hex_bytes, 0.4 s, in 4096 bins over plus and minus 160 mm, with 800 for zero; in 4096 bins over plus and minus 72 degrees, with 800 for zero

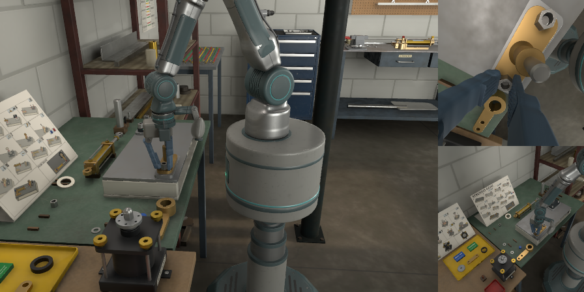R -161 517 1005, 1 100 1, 99 -1 17, 18. Base. Camera 1441, 0 41 91, 100 0 0

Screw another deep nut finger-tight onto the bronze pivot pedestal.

7B27DF8027FC804CFBFFF800800800
